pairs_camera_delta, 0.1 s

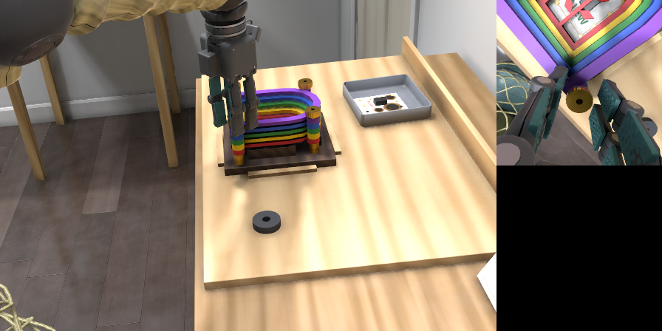R -22 -82 1093, 8 84 54, 63 37 -68, 36. Camera 640, -8 -84 -54

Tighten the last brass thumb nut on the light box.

position x=-1 y=+0 z=-1 rotation rx=-2.2 ry=-23.1 rz=-14.8
